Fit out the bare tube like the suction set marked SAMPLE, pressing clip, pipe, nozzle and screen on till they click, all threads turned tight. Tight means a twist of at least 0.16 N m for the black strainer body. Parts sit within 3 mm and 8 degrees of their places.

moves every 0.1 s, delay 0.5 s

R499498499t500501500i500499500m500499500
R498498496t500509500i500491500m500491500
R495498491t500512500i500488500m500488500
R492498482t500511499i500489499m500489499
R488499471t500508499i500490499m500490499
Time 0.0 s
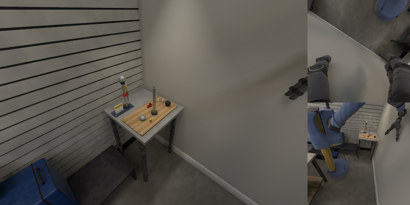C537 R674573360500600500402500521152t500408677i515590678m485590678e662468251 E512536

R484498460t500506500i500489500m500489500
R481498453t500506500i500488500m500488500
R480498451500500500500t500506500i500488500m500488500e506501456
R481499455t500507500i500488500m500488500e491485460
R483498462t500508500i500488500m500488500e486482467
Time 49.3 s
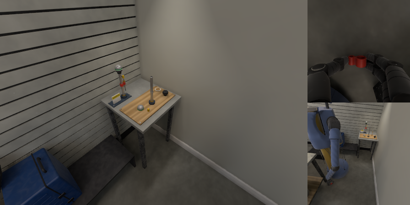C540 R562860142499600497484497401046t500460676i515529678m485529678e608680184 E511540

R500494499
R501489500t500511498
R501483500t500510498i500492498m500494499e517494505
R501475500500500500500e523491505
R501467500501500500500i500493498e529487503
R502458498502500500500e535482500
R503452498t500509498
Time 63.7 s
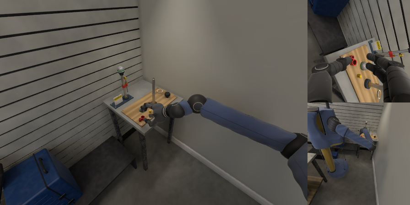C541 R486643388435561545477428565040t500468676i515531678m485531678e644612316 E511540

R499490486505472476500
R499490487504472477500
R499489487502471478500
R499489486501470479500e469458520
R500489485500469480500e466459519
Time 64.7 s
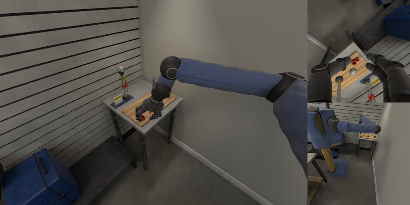C541 R489634373473594519406478474041t500467676i515531678m485531678e616558348 E511540

R502488491496483492500e483456498
R502491494496489495500e487466497
R501493496497493497500e492477497
R500496498e497489498
hold
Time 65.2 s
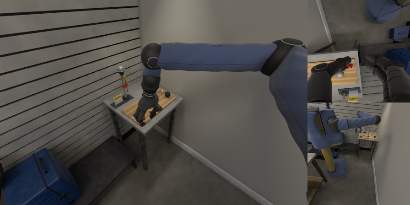C541 R491628366492600506426498433041t500467676i515531678m485531678e604535352 E511540

hold
hold
hold
hold
R498499498
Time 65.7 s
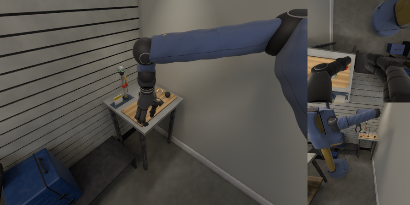C541 R493624364500600500441500420041t500467676i515531678m485531678e598519351 E511540

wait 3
B502501499
B510504499
B520508500
B530512500
B537515500
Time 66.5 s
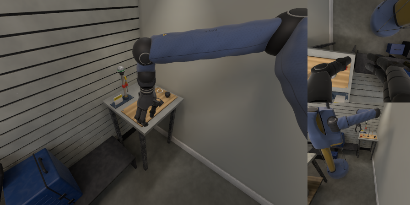C541 R493624363500600500440499420041t500467676i515531678m485531678e598519351 E511540

B543517500
B545518500
B544518499
B541516499
B535514500
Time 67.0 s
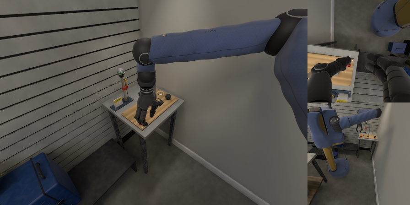C540 R493624364500600500440499420041t500467676i515531678m485531678e598520350 E511540

B526511500
B516507500
hold
hold
hold
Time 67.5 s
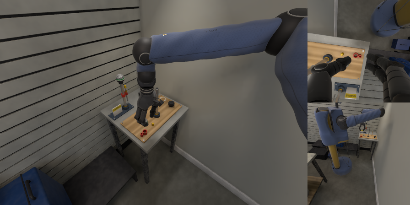C541 R493624363500600499440499420041t500467676i515531678m485531678e598519350 E511540

hold
hold
hold
hold
hold
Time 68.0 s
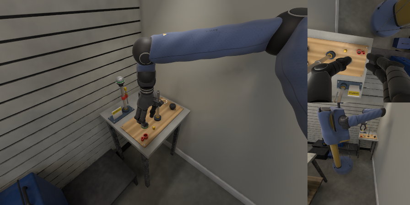C541 R493623363500600500440500420041t500467676i515531678m485531678e598519351 E511540

R498502499500497500500e497498500
R496506500500492500500e495491499
R493510501500484500500e488479497
R492513501500477499500e482468495
R492516501500470499500e479471496
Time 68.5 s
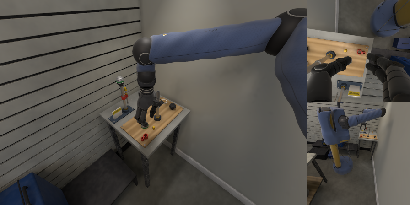C541 R493624363500600499440499420041t500467676i515531678m485531678e598519351 E511540

R493518502500465500500e483486499
R494519502500463500500e488498502
R495518501500463500500e488502503
R495517501499462500500e488501503
R494517500499462500500
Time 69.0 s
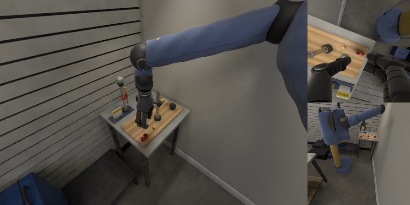C541 R490629364501600499464499407041t500467676i515531678m485531678e592511350 E511540

R495518500499462500500
R496519500500463500500
R497518500500466500500
R497517499499469500500
R498515500499475500500
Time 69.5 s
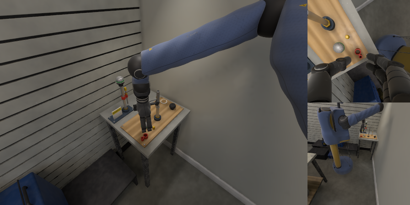C541 R488639365502600498531497405041t500467676i515531678m485531678e583506350 E511540

R499513499500480500500e491502502
R499509499500487500500
R499505499500492500500
hold
R499500499
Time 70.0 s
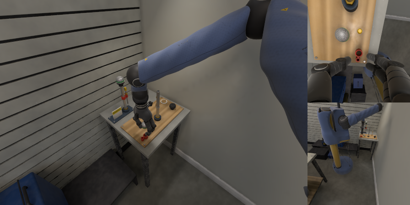C541 R487649365503600498581496441041t500467676i515531678m485531678e577508352 E511540

hold
hold
hold
hold
hold
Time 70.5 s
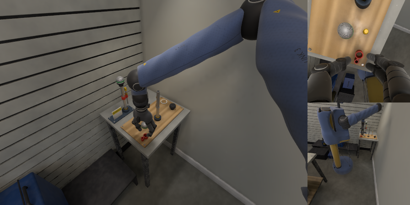C541 R487653365504600498590496456041t500467676i515531678m485531678e574509353 E511540

hold
R499499500
hold
R499499500
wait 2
R499503499
R499508500
R500514500500501500500
R501519500
R501519500
R500515500t500503500i500496500m500496500
R499510499t500502500i500498500m500499500
R499506499t500506499i500495499m500495499
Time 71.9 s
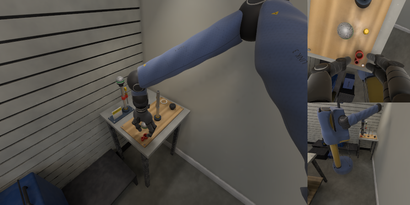C541 R487656366504600498590496456041t500467676i515531678m485531678e573511354 E511540

Rt500501500i500499500m500499500
Rt500505499i500495499m500496499
Rt500501501i500498501m500498501
Rt500503501i500496501m500496501
Rt500503501i500496501m500497501
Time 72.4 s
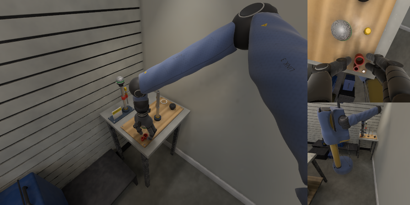C541 R487664366504600498589496455037t500469676i515529678m485529678e573517355 E511540

R499499499t500505500i500494500m500495500
Rt500505500i500494500m500494500
Rt500502500i500494500
Rt500503499i500497499m500498499
Rt500509496i500494497m500495497
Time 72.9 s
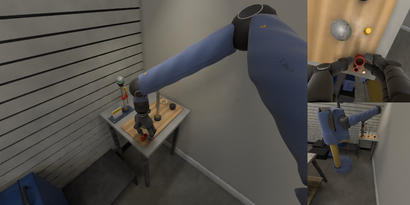C541 R487665366504600498589496455030t500473676i515525678m485526678e573517355 E511540

Rt500514494i500491495m500491496
Rt500514495i500490496m500490497
Rm500490497
hold
hold
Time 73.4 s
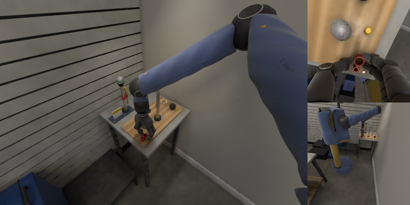C541 R487665366504600498589496455021t500477677i515520679m485522678e573517355 E511540

R499494499
R499489499
R499485499500501500500
R499485499499503502500e509494497
R500487500498506505500e522497496
R501489500498510508500e536506496
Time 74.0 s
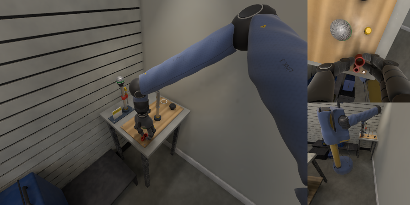C541 R487664366504600498589496455020t500478676i515519678m485522678e573517355 E511540

R501489499497513512500e548515495
R502488499496515514500e557517492
R502489499496516515500e558521490
R501489499496516515500e557525488
R500490498496516515500
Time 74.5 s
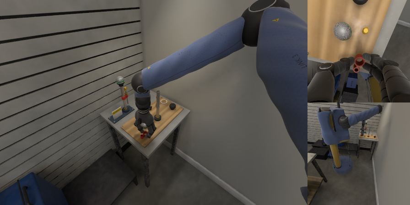C541 R487657366497600496585501448020t500478676i515519678m485522678e582514353 E511540

R500491498496516515500
R501492498496516515500
R501492498496516516500
R501492497497516516500
R501492497497516515500
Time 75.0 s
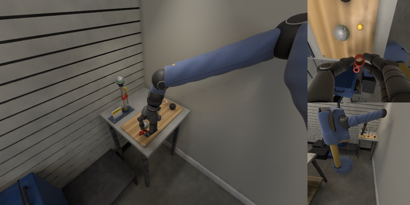C541 R487652365470595494565516426020t500478676i515519678m485521678e609524348 E511540

R501493496496516515500
R500494495496516515500e541537474
R500498494497516515500e538538474
R499500493497516516500e535540472
R500504492496516516500
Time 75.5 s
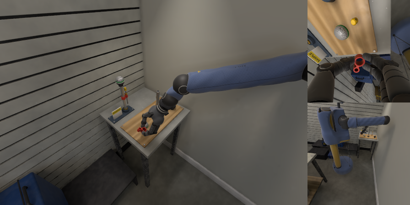C541 R487648365447585500538524411020t500478676i515519678m485522678e630537340 E511540

R500507493496516516500
R500507494497516515500
R499509495497516515500
R499509494497516515500
R499510495497516516500
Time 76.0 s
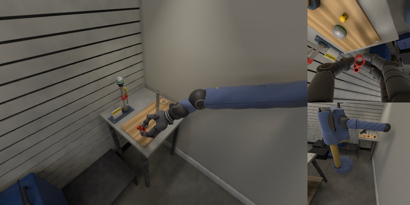C541 R487646363428569514504523403020t500478676i515519678m485522678e648555328 E511540

R499509495497516516500e512552467
R499511495497517515500e507552469
R498511495497517515500e503553469
R498511495497516515500e499556468
R498511495498516515500e495555469
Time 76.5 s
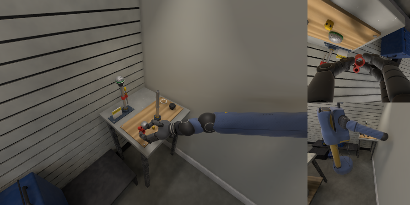C541 R486650361419548534467511406020t500478676i515519678m485522678e661585311 E511540

R498512496498515514500e492552471
R498511496498513512500
R498509497499510509500
R497508497500508507500
R497508498500505505500
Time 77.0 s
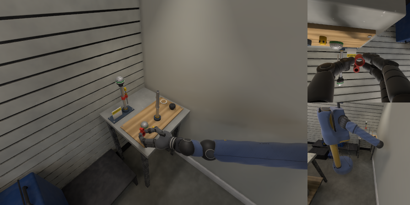C541 R486655360421531553443495418020t500478676i515519678m485522678e662606299 E511540

R498508498500503502500
R499507499
R498507499
R498508499
R499507499
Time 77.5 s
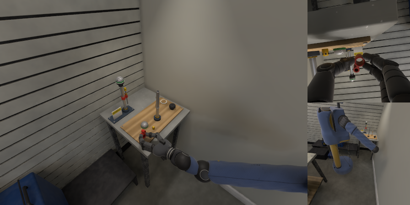C540 R486660359428520566431481430020t500478676i515519678m485522678e657627288 E511540

R499505499
R499503500
R499502500
hold
hold
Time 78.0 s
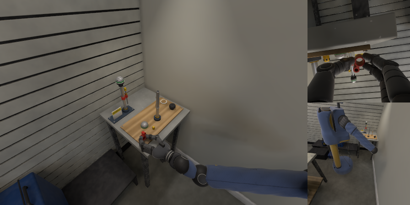C540 R486664359429519567430480431020t500478676i515519678m485522678e655631286 E511540

hold
R498499498
R497500496
R496501496e500500501
hold
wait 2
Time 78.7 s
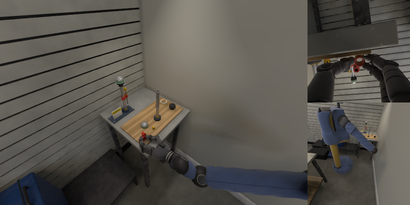C540 R486666359429519567430480431020t500478676i515519678m485522678e655632285 E511540

R499500499
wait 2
Rt500509497i500493498m500492497
Rt500503499i500498499m500497499
Rt500499500i500501500m500501500
Rt500498500i500502500m500502500
Ri500502500m500502500
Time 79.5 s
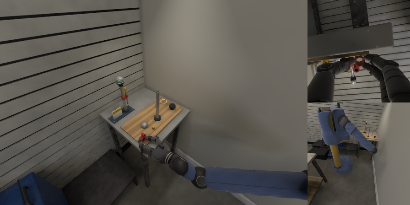C540 R485666358429519567430480431020t500478676i515519678m485522678e654633286 E511540

hold
Rt500497500i500505500m500504500
Rt500492500i500511500m500507500
Rt500493500i500513500m500506500
Rt500496500i500511500
